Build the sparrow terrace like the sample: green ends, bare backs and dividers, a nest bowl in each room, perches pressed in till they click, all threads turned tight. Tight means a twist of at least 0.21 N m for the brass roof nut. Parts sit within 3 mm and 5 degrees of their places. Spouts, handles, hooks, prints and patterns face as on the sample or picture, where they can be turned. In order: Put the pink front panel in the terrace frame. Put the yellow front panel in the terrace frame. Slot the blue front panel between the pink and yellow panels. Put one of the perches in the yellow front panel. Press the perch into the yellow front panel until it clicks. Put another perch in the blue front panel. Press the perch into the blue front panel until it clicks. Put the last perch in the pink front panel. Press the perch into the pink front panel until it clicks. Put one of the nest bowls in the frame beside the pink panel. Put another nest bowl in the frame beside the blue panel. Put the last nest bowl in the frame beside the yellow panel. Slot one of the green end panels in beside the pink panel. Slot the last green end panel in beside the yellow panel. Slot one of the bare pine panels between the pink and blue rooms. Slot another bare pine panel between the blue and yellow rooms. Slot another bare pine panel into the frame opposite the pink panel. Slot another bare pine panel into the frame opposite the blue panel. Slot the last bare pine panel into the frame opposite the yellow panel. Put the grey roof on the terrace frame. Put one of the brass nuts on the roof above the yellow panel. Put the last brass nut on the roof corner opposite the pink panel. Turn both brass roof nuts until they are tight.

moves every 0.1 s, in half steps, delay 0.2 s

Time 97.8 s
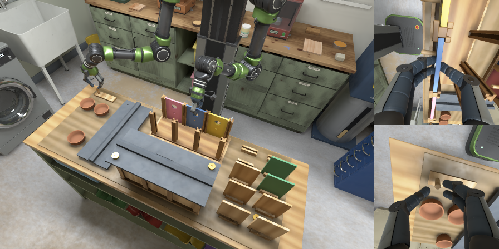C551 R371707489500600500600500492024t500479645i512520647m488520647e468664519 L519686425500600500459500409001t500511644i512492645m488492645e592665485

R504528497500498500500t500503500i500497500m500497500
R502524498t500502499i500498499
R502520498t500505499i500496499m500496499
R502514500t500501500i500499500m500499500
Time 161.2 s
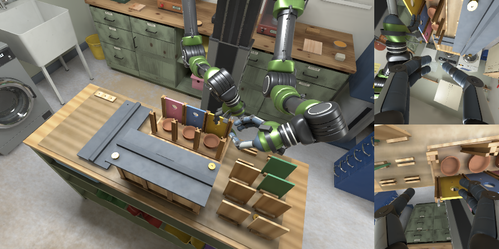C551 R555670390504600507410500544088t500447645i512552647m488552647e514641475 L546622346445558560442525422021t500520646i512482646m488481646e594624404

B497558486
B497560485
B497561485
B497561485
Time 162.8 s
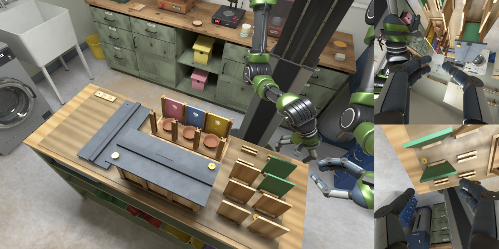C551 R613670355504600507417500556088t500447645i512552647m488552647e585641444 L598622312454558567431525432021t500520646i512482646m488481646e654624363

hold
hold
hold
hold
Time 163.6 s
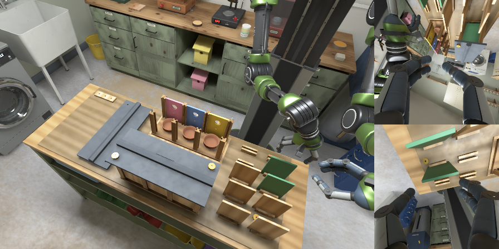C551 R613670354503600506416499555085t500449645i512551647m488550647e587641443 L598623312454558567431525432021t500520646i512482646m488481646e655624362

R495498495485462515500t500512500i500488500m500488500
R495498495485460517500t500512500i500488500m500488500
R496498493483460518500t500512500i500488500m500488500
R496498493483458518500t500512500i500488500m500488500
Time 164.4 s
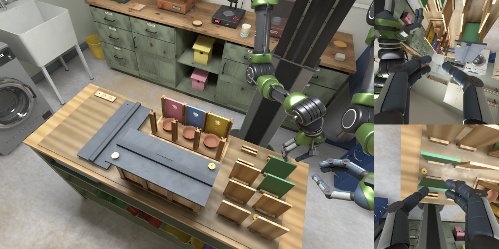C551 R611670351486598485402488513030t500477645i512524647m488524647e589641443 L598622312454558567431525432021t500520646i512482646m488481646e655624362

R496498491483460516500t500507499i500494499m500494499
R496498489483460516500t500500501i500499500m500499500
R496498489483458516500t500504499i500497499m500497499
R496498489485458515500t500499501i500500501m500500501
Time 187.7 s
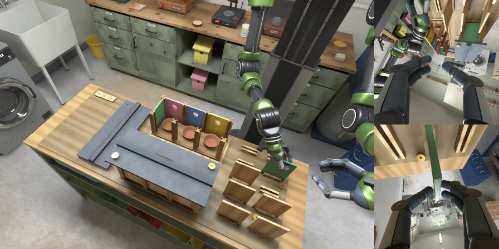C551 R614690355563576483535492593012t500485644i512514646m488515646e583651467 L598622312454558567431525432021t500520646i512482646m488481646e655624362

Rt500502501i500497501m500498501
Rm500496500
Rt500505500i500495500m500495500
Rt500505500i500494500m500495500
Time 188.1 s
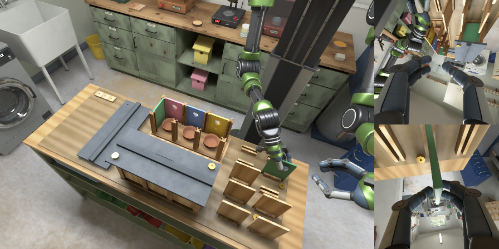C551 R614691355563576483535492593014t500484645i512515647m488515647e583651467 L598622312454558567431525432021t500520646i512482646m488481646e655624362

Rt500505500i500494499m500495500
Rt500501499i500498499m500499499
Rt500506497i500495497m500496498
R500500502t500512494i500491496m500492496
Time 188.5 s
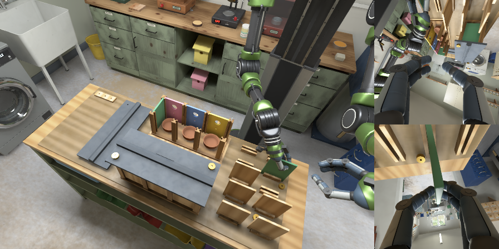C551 R614691355562576483535492593005t500489646i512510648m488511647e582651467 L598622312454558567431525432021t500520646i512482646m488481646e655624362

R500496502t500515492i500488494m500489495
R498476502t500514493i500488495
R497454505500502500500
R486434509500510500500
R471426516502522500500
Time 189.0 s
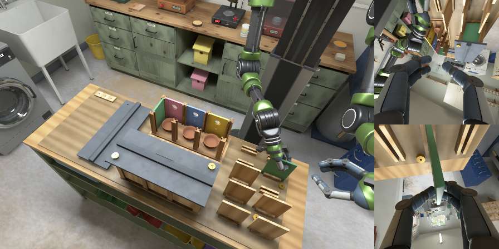C551 R614691355562576483535492593003t500490645i512510647m488510646e583651467 L598622312454558567431525432021t500520646i512482646m488481646e655624362

R454424526502534498500
R445428532502542498500
R440436537500546498500
R438442537500546498500
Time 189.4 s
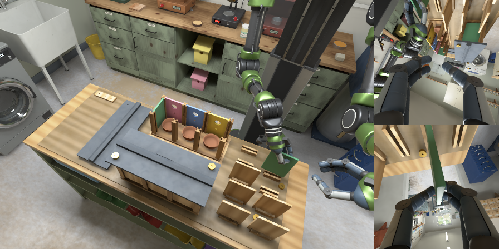C551 R610679356560576476545492589003t500490645i512510647m488510646e582652470 L598622312454558567431525432021t500520646i512482646m488481646e655624362

R437450540500546498500
R435454540502546498500
R435456540502548500500
R435456540502548500500
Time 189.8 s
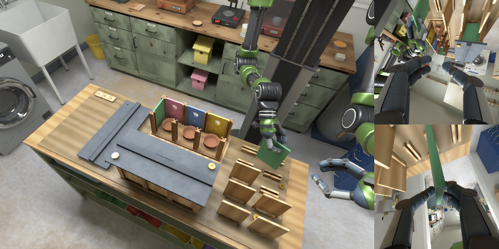C551 R599668362553575460568491573003t500490645i512510647m488510646e582653479 L598622312454558567431525432021t500520646i512482646m488481646e655624362

R435458542500548500500
R435460542500546502500
R435460542500546502500
R437458540500546502500
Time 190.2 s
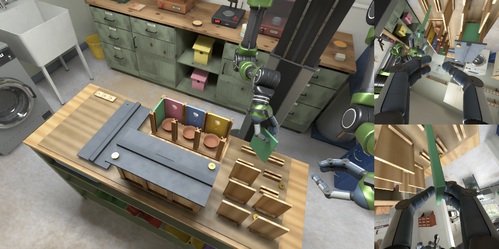C551 R587661368540575447586490550003t500490645i512510647m488510646e582654485 L598622312454558567431525432021t500520646i512482646m488481646e655624362

R439458539500548502500
R439460539500548502500
R440460537500548502500
R440460537500546502500
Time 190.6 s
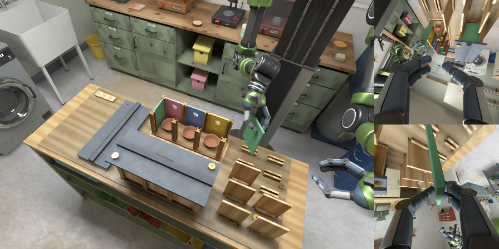C551 R575653375522575438597490523003t500490645i512510647m488510646e582654488 L598622312454558567431525432021t500520646i512482646m488481646e655624362

R443462538500546502500
R443466540500546500500
R445472540500544500500
R449480539502540500500
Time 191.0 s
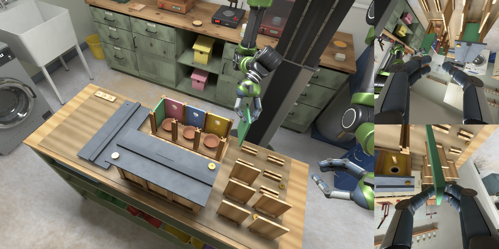C551 R564647381503576435599491495003t500490645i512510647m488510646e581654486 L598622312454558567431525432021t500520646i512482646m488481646e655624362

R461490530502530502500
R474500522502520502500
R486508513502512502500
R494514509
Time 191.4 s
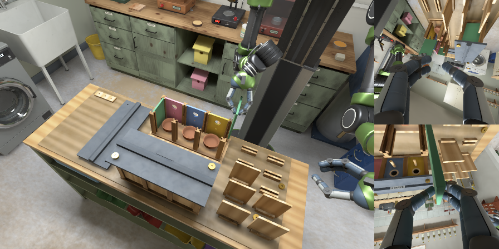C551 R554643387487576436595491471003t500490645i512510647m488510646e581654484 L598622312454558567431525432021t500520646i512482646m488481646e655624362

R497512505
R499508504
hold
hold
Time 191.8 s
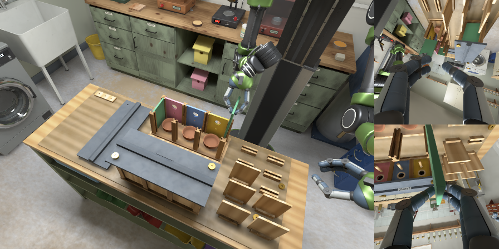C551 R552645388484576438594492466003t500490645i512510647m488510646e581654486 L598622312454558567431525432021t500520646i512482646m488481646e655624362

hold
R499500504499500496500
R499502506
R498506509499502496500
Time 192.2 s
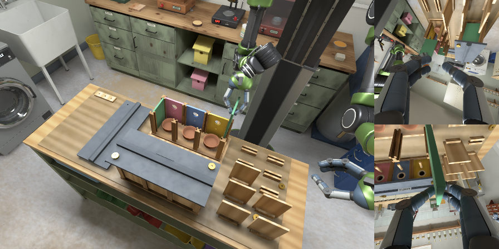C551 R552645389484576438594492466003t500490645i512510647m488510646e581654486 L598622312454558567431525432021t500520646i512482646m488481646e655624362

R499510506
R499510504t500512495i500487495m500489496
R501512504500500498500
R501512504
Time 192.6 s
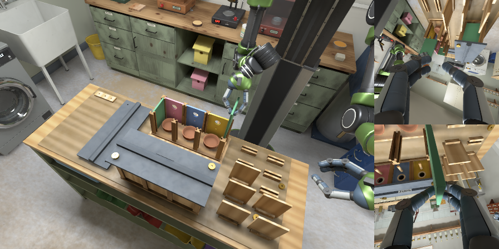C551 R552647389485577438593490465003t500490645i512510647m488510646e581654487 L598622312454558567431525432021t500520646i512482646m488481646e655624362

R501510504
R498508502
hold
hold
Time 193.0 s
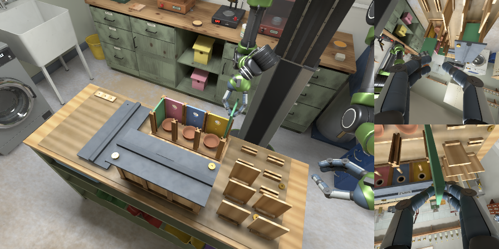C551 R552649389485577437593489465003t500490645i512509647m488510646e581654488 L598622312454558567431525432021t500520646i512482646m488481646e655624362

hold
R503520504
R503546504
R501572504
R501588504
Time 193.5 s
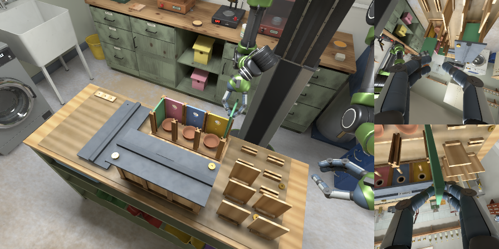C551 R552650389485577437593489465003t500490645i512509647m488510646e581654489 L598622312454558567431525432021t500520646i512482646m488481646e655624362

R501596504500500500500
R500598502
R500594502
R500588502
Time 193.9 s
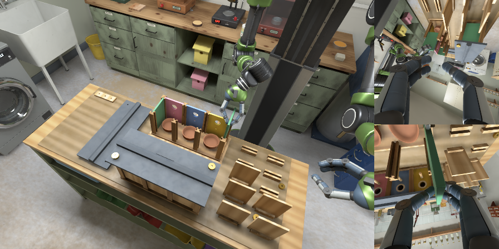C551 R552665389485577438593489465003t500490645i512509647m488510646e582654497 L598622312454558567431525432021t500520646i512482646m488481646e655624362

R500568502
R500548502
R502532502
R502526502
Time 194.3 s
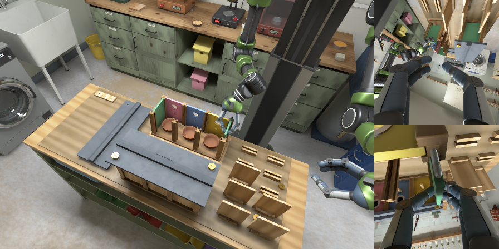C551 R552680389485577438593489465003t500490645i512509647m488510646e582653502 L598622312454558567431525432021t500520646i512482646m488481646e655624362

R502522502
R500520502
R500514502
hold
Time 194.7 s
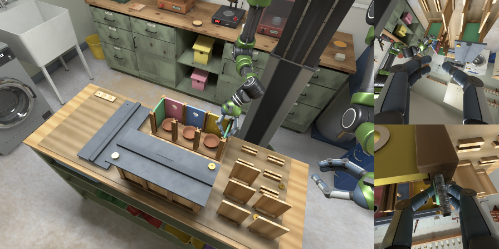C551 R552686389485577438593489465003t500490645i512509647m488510646e582653503 L598622312454558567431525432021t500520646i512482646m488481646e655624362

hold
hold
Rt500510496i500491496m500492497
Rt500503499i500497499m500497499
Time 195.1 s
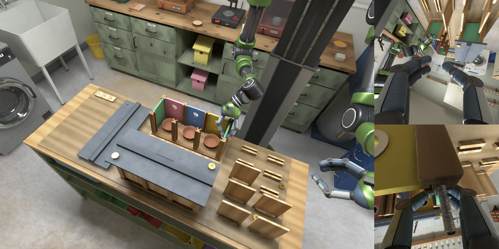C551 R552687389485577437593489465003t500490645i512509647m488510646e582653504 L598622312454558567431525432021t500520646i512482646m488481646e655624362

Rt500499500i500501500m500501500
Rt500498500i500502500m500502500
Rt500497500i500503500m500503500
Rt500496500i500504500m500504500
Rt500492500i500508500m500507500
Rt500494500
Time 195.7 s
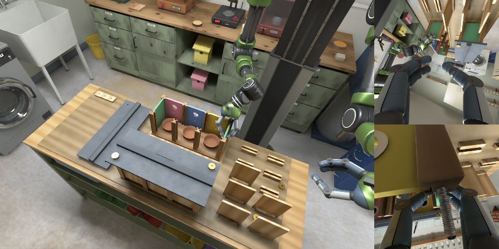C551 R552688389485577438593489465007t500487645i512511647m488512646e582653504 L598622312454558567431525432021t500520646i512482646m488481646e655624362

hold
hold
R500494502
R500474502
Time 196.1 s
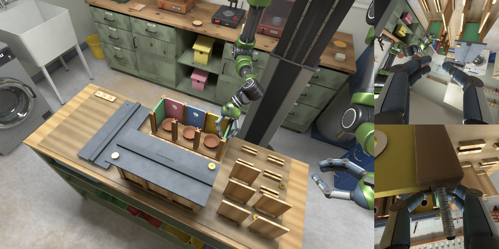C551 R552688389485577438593489465021t500480645i512518647m488518646e582653504 L598622312454558567431525432021t500520646i512482646m488481646e655624362

R502448500500498500500
R508430488502490502500
R515430472502480502500
R525448454505468503500
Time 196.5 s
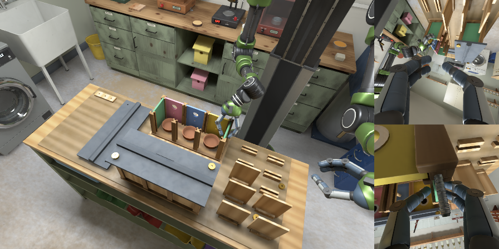C551 R552684389485577438593489465022t500480645i512519647m488519646e582653503 L598622312454558567431525432021t500520646i512482646m488481646e655624362

R531470441507460503500
R535488432507456503500
R537498429507454503500
R537502429507454503500
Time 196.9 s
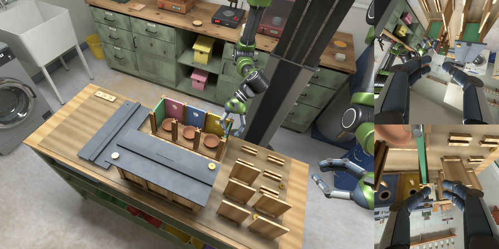C551 R556674382495579438598492481022t500480645i512519647m488519646e582654496 L598622312454558567431525432021t500520646i512482646m488481646e655624362

R537502429507454503500
R538502427507454503500 L501498504
R538502427507454503500
R538502427505454503500
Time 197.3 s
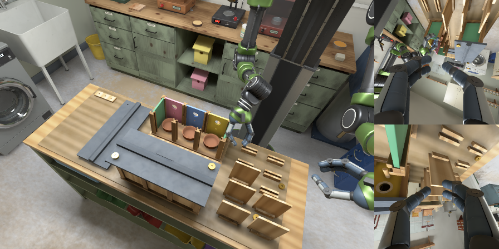C551 R563674369510582443599494508022t500480645i512519647m488519646e581654485 L598622312454558567431525432021t500520646i512482646m488481646e655624362

R536502427505454503500
R536500427505454503500
R536498427505454503500
R538498427505454503500
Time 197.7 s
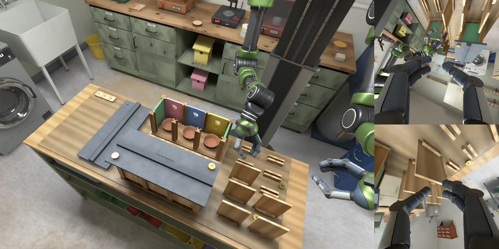C551 R571675356523584451593495536022t500480645i512519647m488519646e580652472 L598622312454558567431525432021t500520646i512482646m488481646e655624362

R538500425507454503500
R537502423507454503500
R537504421507454503500
R539506421505454503500
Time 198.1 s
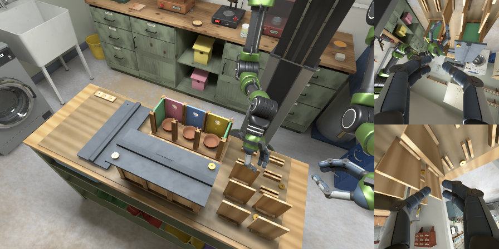C551 R578676342534586463580495560022t500480645i512519647m488519646e579648457 L598622312454558567431525432021t500520646i512482646m488481646e655624362

R541508420505456503500
R543510420505456503500
R544512424507456503500
R538510437505464503500
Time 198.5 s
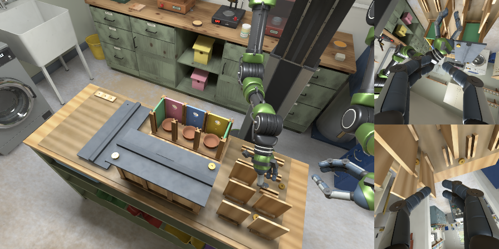C551 R585677328541588477560493580022t500480645i512519647m488519646e578639440 L598622312454558567431525432021t500520646i512482646m488481646e655624362

R528508456503474504500
R516504476500484502500
R509500492
hold
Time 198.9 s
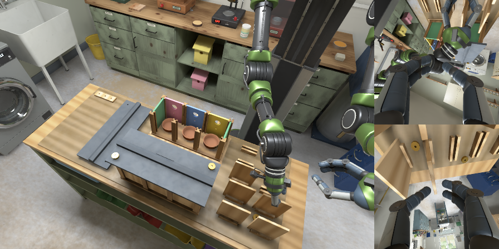C551 R592680316543590491540491591022t500480645i512519647m488519646e579626424 L598623312454558567431525432021t500520646i512482646m488481646e655624362

R501498504500500500500
hold
hold
hold
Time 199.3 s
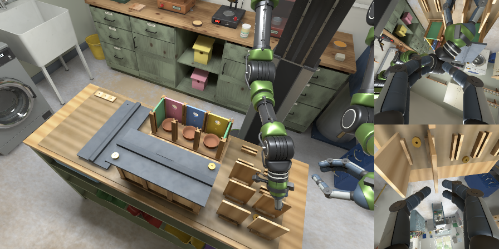C551 R593680314543590492537491593022t500480645i512519647m488519646e579624422 L598622312454558567431525432021t500520646i512482646m488481646e655624362

R499516506
R498534509t500503500i500497500m500497500
R496546511t500504499i500496499
R496544509t500503500i500497500m500498500
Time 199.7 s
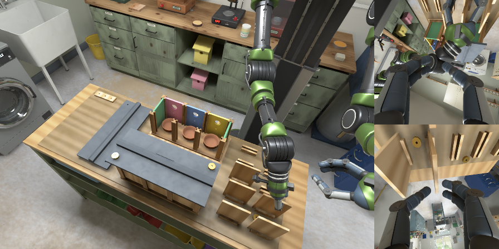C551 R593680314543590492537490593022t500480645i512519647m488519646e579624422 L598623312454558567431525432021t500520646i512482646m488481646e655624362

R497538507500502500500t500504499i500496499m500497499
R499532504t500499500i500499500m500500501
Rt500499500i500501500m500500501
R501508504m500501501
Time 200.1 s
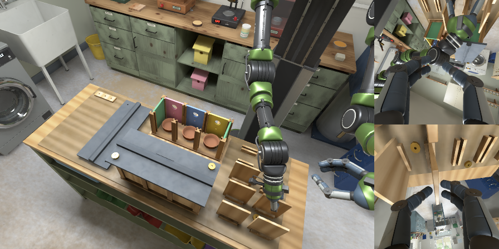C551 R593689315543590492537490592015t500484645i512516647m488516646e579624422 L598622312454558567431525432021t500520646i512482646m488481646e655624362

Rt500500501i500501500
Rt500503500i500496500m500495499
Rt500504500i500495500m500494499
Rt500505500
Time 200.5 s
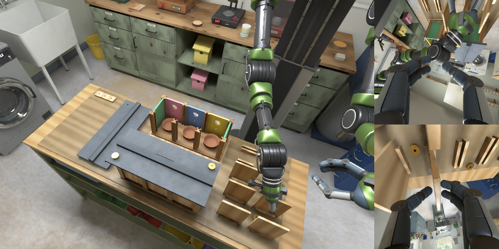C551 R593691315543590492537490592016t500483645i512516647m488516647e579623421 L598622312454558567431525432021t500520646i512482646m488481646e655624362

Rt500504500i500495500m500495500
Rt500504500i500495500m500496500
Rt500499500i500495500m500501500
Rt500503499i500498499m500498499
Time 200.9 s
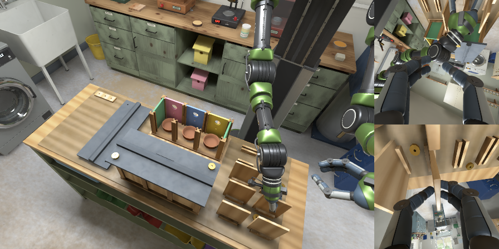C551 R593692315543590492537490592007t500487645i512511647m488511646e579623421 L598622312454558567431525432021t500520646i512482646m488481646e655624362

Rt500508496i500495497m500494497
Rt500515494i500491496m500489496
Rt500515493i500490495m500489495
R499492504
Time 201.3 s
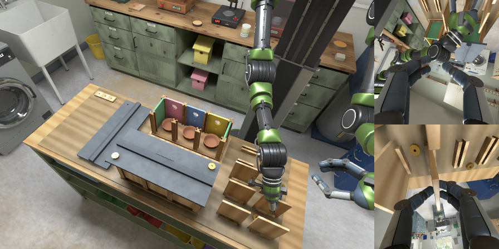C551 R593691315543590492537490592005t500488645i512509647m488510646e579623421 L598622312454558567431525432021t500520646i512482646m488481646e655624362

R499474504t500513494i500489495
R499450506
R498424513498504500500
R494406522498510500500
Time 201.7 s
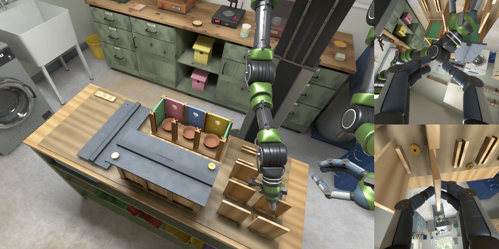C551 R593690315543590492537490592003t500489645i512509646m488509646e579624422 L598622312454558567431525432021t500520646i512482646m488481646e655624362

R487390535498518498500
R477382548495524497500
R463384561495528497500
R451392569494530499500
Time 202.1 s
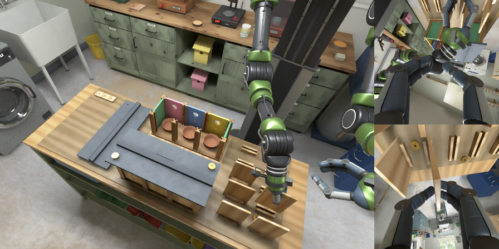C551 R592676318542590489542491590003t500489645i512509646m488509646e579629427 L598622312454558567431525432021t500520646i512482646m488481646e655624362

R436406576496532499500
R425418583496534501500
R416430587498536500500
R410442588498538500500
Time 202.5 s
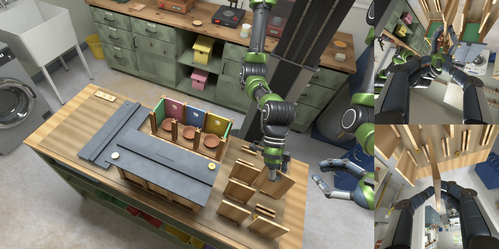C551 R584656328540589478558494581003t500489645i512509646m488509646e578636436 L598622312454558567431525432021t500520646i512482646m488481646e655624362

R406452589500538500500
R402462589500538502500
R398470590502538502500
R398476590504540501500
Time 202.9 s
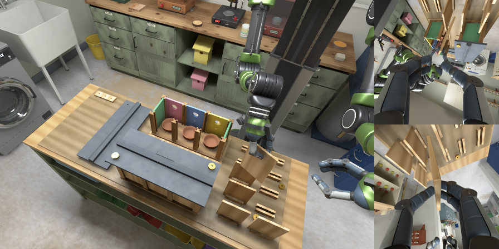C551 R569645343534588468575496566003t500489645i512509646m488509646e574642445 L598622312454558567431525432021t500520646i512482646m488481646e655624362

R398482592506540501500
R399486594508542500500
R399490596508542498500
R402492598508544498500
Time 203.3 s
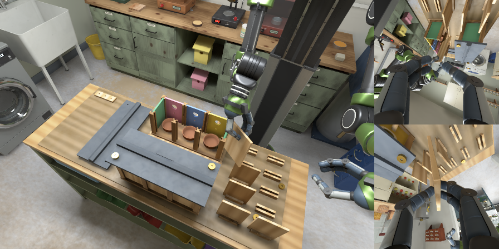C551 R551641358525589462588496547003t500489645i512509646m488509646e571645452 L598622312454558567431525432021t500520646i512482646m488481646e655624362

R404496599508544498500
R407500603506546499500
R409502604505546497500
R411504606504546497500
